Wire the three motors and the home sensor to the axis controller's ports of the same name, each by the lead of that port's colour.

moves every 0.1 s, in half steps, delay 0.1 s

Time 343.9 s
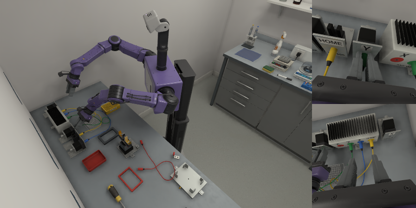C544 R353726507462586467434500575036e429667587 L370759459440560447434500575013e452672447

hold
hold
R528492522510490497524 L502500504500500500523
R556486542522482494500
R583478559531472491500
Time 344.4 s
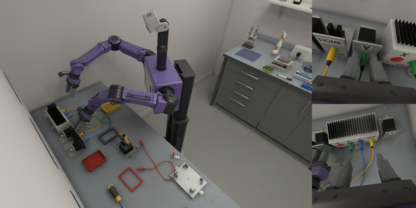C544 R355725507463587468433499574060e430666587 L370760459440560447434500575036e452672448

R598476568535468489500 L502494502
R604474570537464487500 L506476502
R604474572537462485500 L512452505
R606474572537462483500 L523418506500502498500
R606472574537462481500 L530392502502508496500
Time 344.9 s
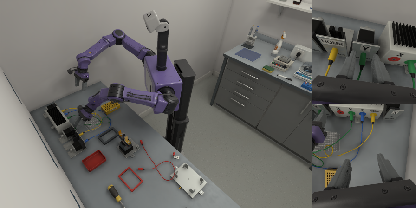C544 R373721521475595482418489556060e436659596 L371756460440560447434500575036e453670448

R609472575534462479500 L534378493503520492500
R609470575534460477500 L537376483505532488524
R608472573532460477500 L542382470505542484500e572392396
R606472572530460475500 L547390460505548484500e587402383
R606472572528462474500 L556402445505552486500e600418371
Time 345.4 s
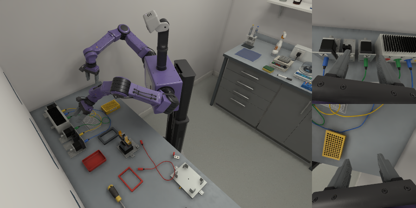C544 R393715535489599499405490531060e445652604 L377734457436565459447502585060e461650436

R600472568526464474500 L565416436505552486500
R574478550520474480500 L572430428505552488500
L578442421505552490500
L581454415505554492500
L583462413503554494500
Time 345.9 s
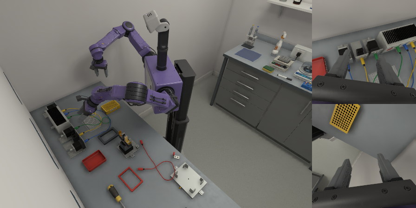C544 R408711545501599511401499512060e452649609 L390718444432572483479503598060e482638410

L585466413504554496500
L585466415504554498500
L584468419504550500500e653602389
L576472428504546500500e638632400
L556482449504534500500
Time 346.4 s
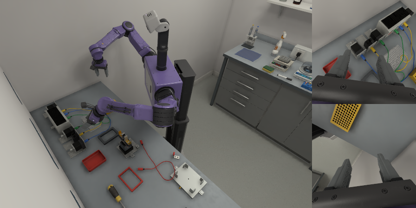C544 R408711545502599512401500512060e452648609 L406711427432573508513501599060e511646386

hold
hold
hold
hold
hold
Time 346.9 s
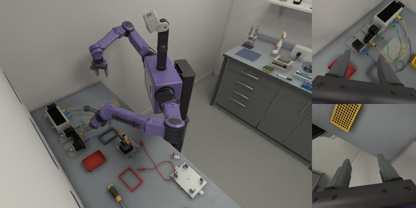C544 R408711545502599512401500512060e452648609 L412709423434573517525500597060e523661377

B500500501
B495500508
B487500522
R502500500500498500500 L504498498 B478499537
R508496497 B470499547
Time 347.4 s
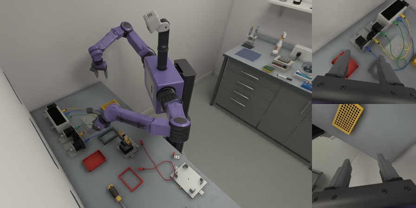C544 R408712540502599512400501506060e451648607 L419710417434574513519500598060e530661378

B464499555
B459498562
R502500502 L502498502 B458498568
B459498568
B462499562
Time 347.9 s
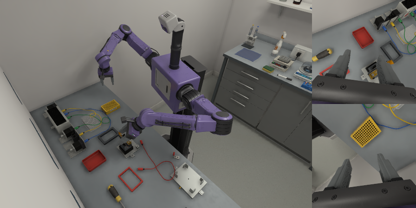C544 R424711518498599512402500482060e448648593 L463709401432573497496500600060e578661388

B467499555
B474500544
B482500530
R492502501 L492502501 B491501514
R492502503 L490502501
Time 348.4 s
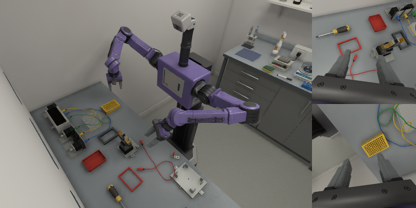C544 R438711506496599512406500466060e449648582 L495709397433573486480500598060e614661405

hold
R496502500
hold
hold
hold
